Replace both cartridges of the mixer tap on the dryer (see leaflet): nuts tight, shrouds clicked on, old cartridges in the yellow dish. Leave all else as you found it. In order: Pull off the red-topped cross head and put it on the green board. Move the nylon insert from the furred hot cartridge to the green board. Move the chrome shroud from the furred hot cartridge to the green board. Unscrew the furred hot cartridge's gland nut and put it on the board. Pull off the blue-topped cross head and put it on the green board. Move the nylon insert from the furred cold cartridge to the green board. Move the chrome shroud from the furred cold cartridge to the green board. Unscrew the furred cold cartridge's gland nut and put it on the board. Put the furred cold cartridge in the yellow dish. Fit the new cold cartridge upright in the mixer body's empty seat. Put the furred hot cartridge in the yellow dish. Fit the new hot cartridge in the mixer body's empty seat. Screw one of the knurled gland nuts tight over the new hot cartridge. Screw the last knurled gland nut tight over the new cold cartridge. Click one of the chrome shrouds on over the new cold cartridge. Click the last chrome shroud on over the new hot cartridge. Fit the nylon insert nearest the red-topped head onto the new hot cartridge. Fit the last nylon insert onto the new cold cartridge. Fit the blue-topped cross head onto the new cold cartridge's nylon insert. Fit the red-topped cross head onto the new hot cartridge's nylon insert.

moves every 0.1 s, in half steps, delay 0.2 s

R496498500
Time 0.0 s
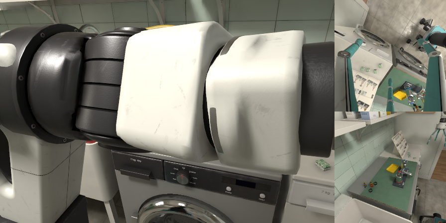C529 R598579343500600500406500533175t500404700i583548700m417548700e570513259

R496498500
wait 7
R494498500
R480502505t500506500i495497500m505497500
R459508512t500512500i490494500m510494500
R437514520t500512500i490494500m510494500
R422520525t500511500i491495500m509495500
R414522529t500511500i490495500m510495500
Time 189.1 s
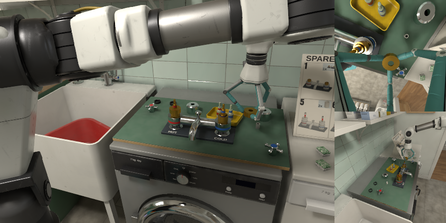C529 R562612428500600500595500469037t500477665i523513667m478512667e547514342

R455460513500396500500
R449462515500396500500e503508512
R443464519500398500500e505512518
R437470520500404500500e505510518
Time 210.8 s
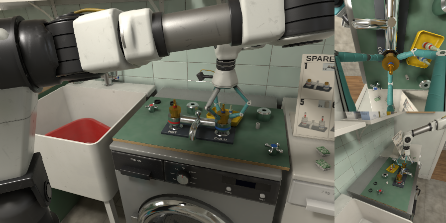C529 R542619434500600500586500552038t500476667i523512667m478513667e549517349

R498496500500638500500t500518490i476489487m522486487e502502506
R498496500500638500500t500520488i474487485m524485485
R498496498500638500500t500521488i473487484m525484484
R498496498500638500500e500498504
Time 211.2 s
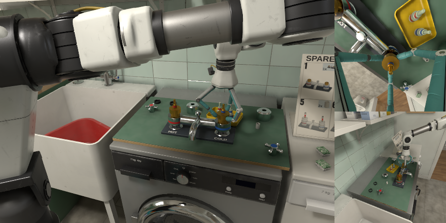C529 R542619434500600500596500471037t500477666i523512667m478514667e549516350

R498496498500638500500
R498496498500638500500
R498496498502638500500e500498502
R496496496502638500500
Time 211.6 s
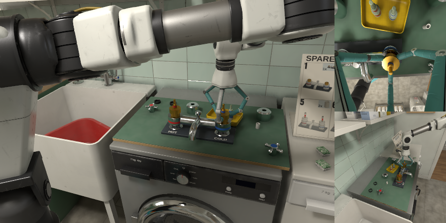C529 R542619434500600499541499409037t500477666i523512667m478514667e549515351

R496496496502640500500e500500500
R496496496502640500500
R496496498500638500500i472488484e500496504
R496496498502638500500
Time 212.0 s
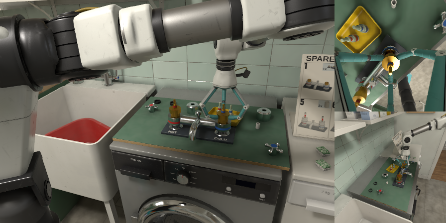C529 R542619434500600499458500409037t500477666i523512667m478514667e549514351

R494496498500638500500e500496504
R494496498500638498500
R494496498500638498500e502500504
R494496498500638498500
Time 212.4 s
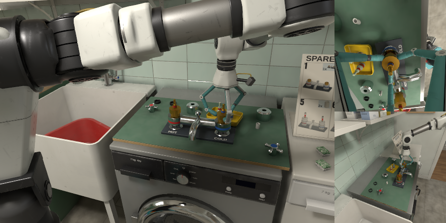C529 R542619434499600499404499471037t500477666i523512667m478514667e549512351

R494496498502638498500i471489484m525483484
R494496500500638498500e500494508
R494496500500638498500
R494496500500632500500e500498508
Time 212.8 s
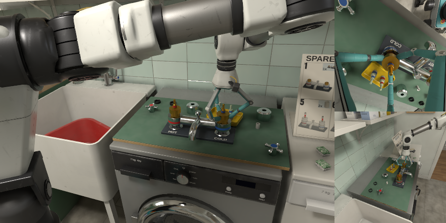C529 R542620434500600500415500553037t500477666i523512667m478514667e548511351

R494496500500592500500
R494496500500548500500t500520489i470493484m522479484
Ri468496483m521476483
hold
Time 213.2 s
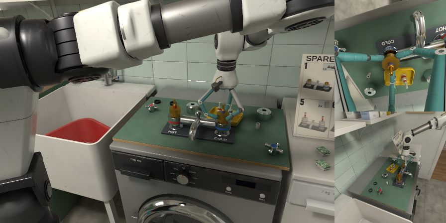C529 R542620433499600500460500591037t500477666i525507667m481519667e548510351

Rt500519489i468497483m520474483
R496494502t500515492i476493487m519484488
Rt500505498i491499497m506493497
Rt500499500i500500501m500500501
R494492502t500499500i501501500m499501500
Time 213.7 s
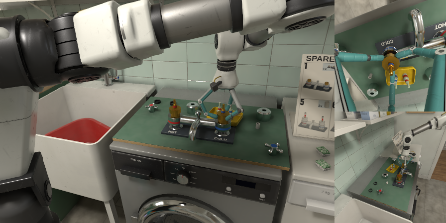C529 R542619434499600500461500592038t500477666i525507667m482519667e548510351

Rt500499500i501502500m498501500
Rt500499499i502502499m498501499
R496492500t500496505i504504505m495502505
R496474500t500492520i504505516m490502519
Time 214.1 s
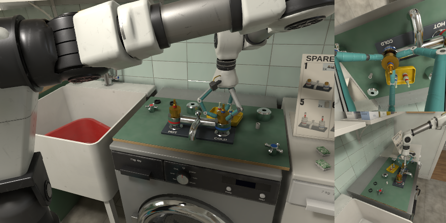C529 R542619434500600500462500592043t500473667i526509667m480520667e548510352

R498452498t500494521i502506516m490500518
R498430498t500494513i503506512m494498511e497492484
R498420498t500497502m498497503e497494482
R502428502
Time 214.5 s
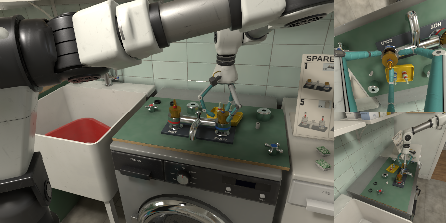C529 R542612434500600500462500592059t500465687i531516684m469521686e547508349

R512444507i500501501
R535462520
R558478534
R585494549500498500500
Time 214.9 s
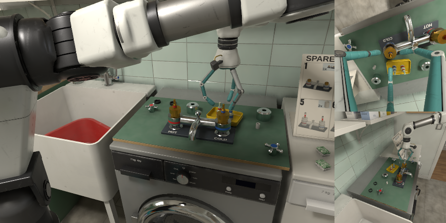C529 R544601435500600500462500592062t500462687i533518686m468519686e547507348

R605506559e512534565
R612516565500496498500e511540577
R612524565e509544583
R610536563e506550593
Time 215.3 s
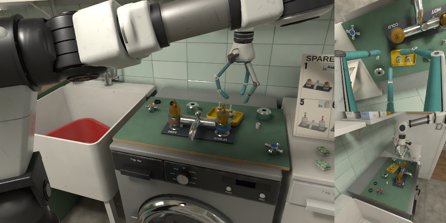C529 R561602445499600500461500592062t500462687i532519686m468519686e549511358

R606548561500498498500
R595562552
R579570545502498496500
R552570527
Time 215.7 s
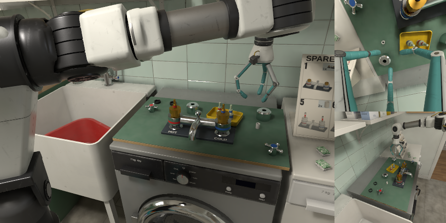C529 R581610456498600499459500591062t500462687i532519686m468519686e549520374

R529562514
R510538505
R502516500
hold
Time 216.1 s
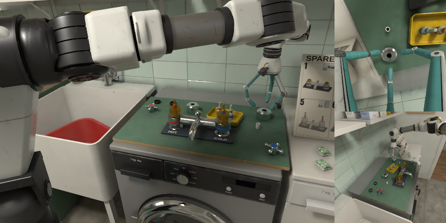C529 R588622461499600500459500591062t500462687i532519686m468519686e548525382

hold
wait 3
R496496496
R496496494500498500500
hold
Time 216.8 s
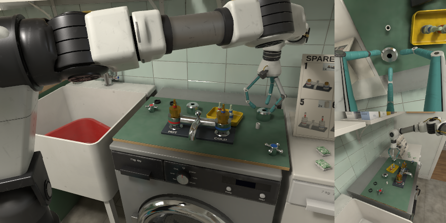C529 R588622461500600500459500591062t500462687i532519686m468519686e548525382

hold
hold
R498516496
R498536494
R498550494
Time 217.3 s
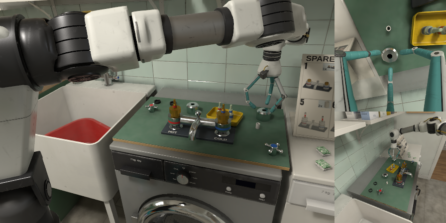C529 R588623460500600500458500591062t500462687i532519686m468519686e548525382

R498548496
R498530496
hold
hold
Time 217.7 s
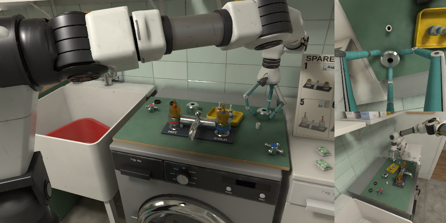C529 R589631460500600500458500591062t500462687i532519686m468519686e548527385

hold
R496500498t500503493i498499493m502498493
Rt500505487i496498487m504497487
R496500498t500505487i496498487m504497487
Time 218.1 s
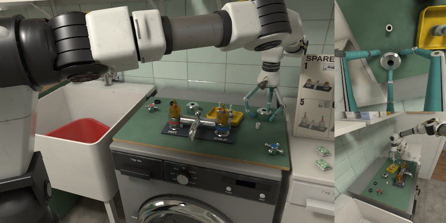C529 R589632460500600500458500591060t500463685i532518685m469519685e548527385

Rt500504488i496498488m503498488
Rt500504493i496498493m504498493
Rt500500501i499500500m501500500
Rt500504502i495497502m505497502
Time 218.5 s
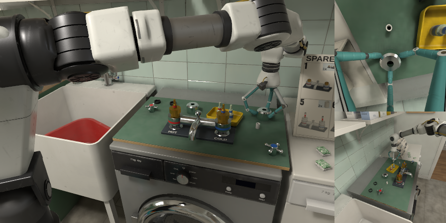C529 R589633460500600500458500591050t500469669i527516669m473516669e548527385

R496494496t500508499i490494499m510494499
R496476496500498500500t500511495i487492495m513492495
R492454494500494500500
R481426489500486500500t500509497
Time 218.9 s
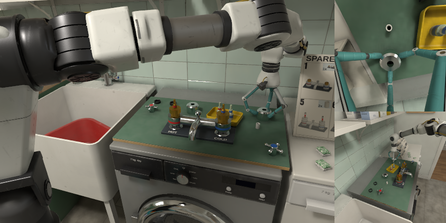C529 R589632460500600500458500591047t500470671i526515672m474515672e548527384

R465404480500478500500
R446394469500468500500e508466438
R428396460500460500500e506466428
R413408451498452500500
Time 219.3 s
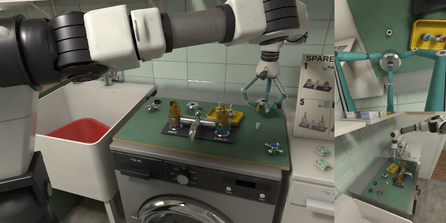C529 R584617457501600500447500585047t500470671i526515671m474515672e549520376

R403420446498448502500
R395432443498446502500
R389442441498448502500e494472432
R388454439498452502500e492476433
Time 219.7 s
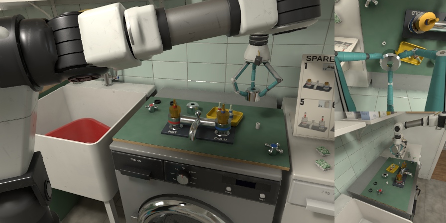C529 R568603448501600500424501565047t500470671i526515671m474515672e549513361

R388466439500460502500e492484441
R401484446500468504500
R420502457498478504500
R448524473498486502500
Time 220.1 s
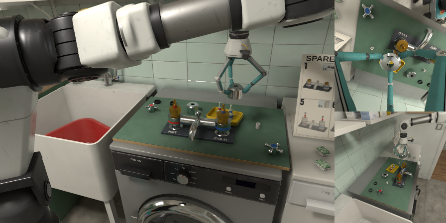C529 R548596438501600501410501543047t500470671i526515671m474515672e547508348

R471542484498492502500
R488554493
R496554498
R498538500
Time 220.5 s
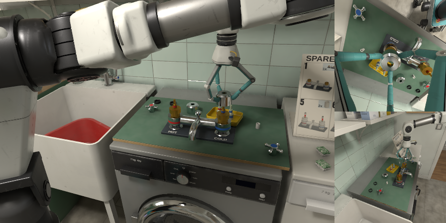C529 R542603434500600500407500536047t500470671i526515671m474515672e547508347

hold
hold
hold
hold
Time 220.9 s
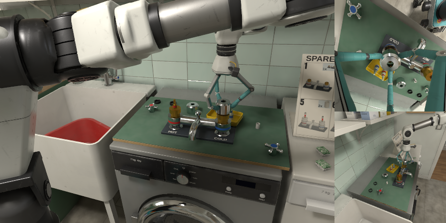C529 R542608434500600500407500536047t500470671i526515671m474515672e548509348

hold
R498498500
R498498502e504514502
Re504514502
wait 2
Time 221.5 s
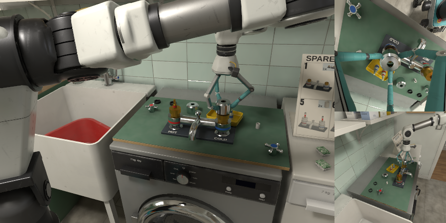C529 R542608434500600500407500536047t500470671i526515671m474515672e548510348

hold
R498512498t500516494i480489491m519488491
R498530498t500523489i472484485m527484485
R498544498i472484484m528484484
R498546498t500523489
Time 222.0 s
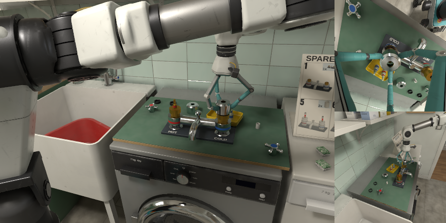C529 R542610434500600500407500536046t500471671i525515671m474515671e548510349

R498538498i472484484m528483484
R498530500t500522490
R498522500
R496522500
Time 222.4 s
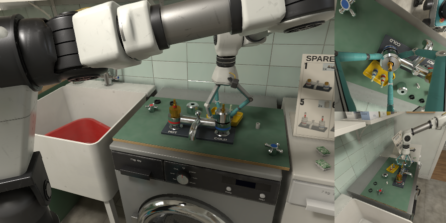C529 R542618434500600500407500536046t500471670i526515670m475515670e548511351

R498522500
Rt500523488i472484486m527484486
hold
hold
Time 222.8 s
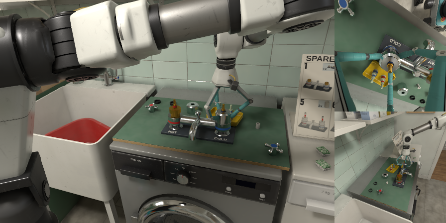C529 R542618434500600500407500537046t500471670i526514669m475515669e548511351

R498508500
R498498500
R498492500
R496490500
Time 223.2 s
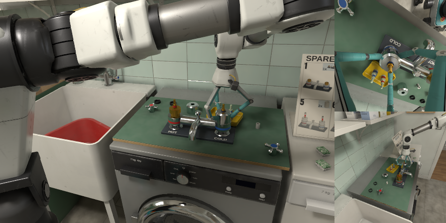C529 R542618434499600500407499537046t500471669i526514670m475515670e548511351

R496490500
hold
hold
R496490500t500512496i484491494m514491494
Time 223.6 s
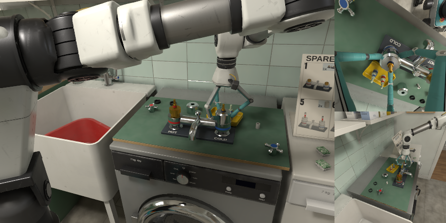C529 R542618434499600500407500537046t500471669i526514671m475515670e548511351

R496488500t500500499i499500500m501500500
Rt500499502i500500503m500500503
Rt500499505i501501506m499501506
Rt500499508i501501508m499501508
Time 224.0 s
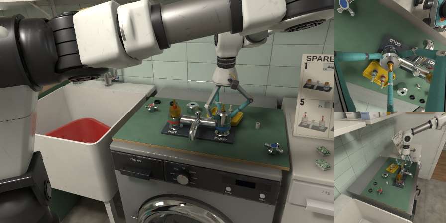C529 R542617434500600500407500536049t500469670i528515672m474516672e548511351

Rt500499509i501501509m498501509
R498498498t500499511i502501510m498501509
R498492498t500498510i501501506
R498474498t500499505e500504494
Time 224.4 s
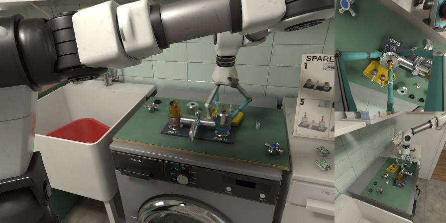C529 R542616434500600500407500536055t500466682i530516684m472517683e548510351

R498454498t500498501i500501500m499501501e499502488
R498436500t500498499i501501500m498501500
R496428500t500498499m497501500
R494436508i501501500
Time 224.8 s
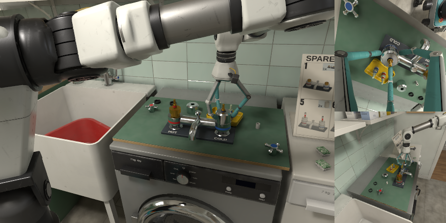C529 R542610434500600500407500536058t500464687i531517686m470518686e548510349

R489452519500498500500
R477472545500496500500m499500500
R466486572500494500500
R452498595500492500500e512538601
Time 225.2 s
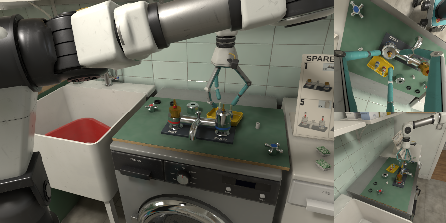C529 R540601437500600500407500535061t500463686i532518686m468518686e548509350

R445508609500490500500e509550617
R443518615500486500500e502556624
R443528615500484498500e494556626
R443538613502484498500e487560621
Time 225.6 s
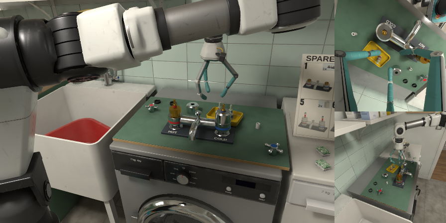C529 R532602456500600499405500530061t500463686i532518686m468518686e549516369

R445548605502486498500
R452560593502488500500
R461568576502490500500
R475568549
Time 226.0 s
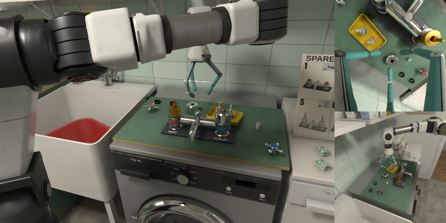C529 R522611475500600499402500521061t500463686i532518686m468518686e546527390

R486558525502496498500
R494538506
hold
hold
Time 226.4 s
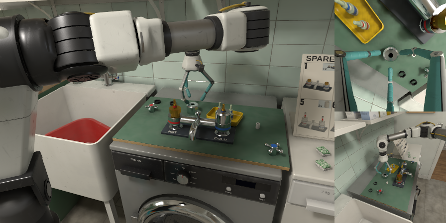C529 R519622482500600499402500518061t500463686i532518686m468518686e543532398

hold
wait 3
R498496496
hold
hold
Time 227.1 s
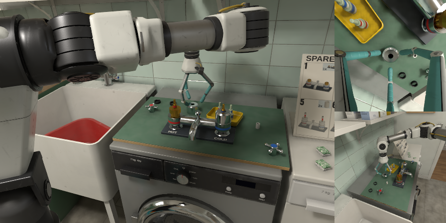C529 R519622482500600500402500518061t500463686i532518686m468518686e543532398

hold
R498516496
R498536494
R498550494
R498548496
R498530498
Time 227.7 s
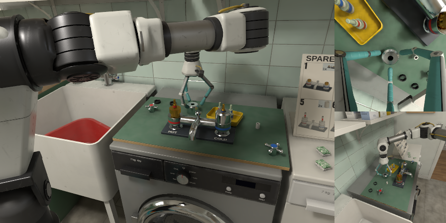C529 R519628482500600500402500518061t500463686i532518686m468518686e543533398

hold
R498500498
hold
hold
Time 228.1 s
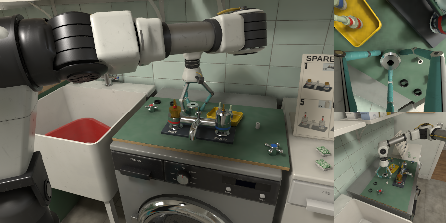C529 R519632482500600500402500518061t500463686i532518686m468518686e543534399

R498498498t500502493i498499493m502499493
R498500498t500505487i496498487m504498487
Rt500504487i497498487m504498487
Rt500504488i497498488m503498488
Rt500504493i497498493m504498493
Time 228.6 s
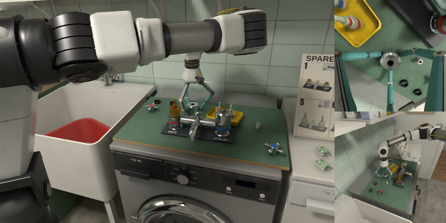C529 R519633482500600500402500518052t500468674i528516675m472516674e543534399

Rt500501500i499500500m501500500
Rt500504501i495497501m505497501
R498494498t500508499i490494499m509494499
R498478496500496500500t500511496i487492495m513492495
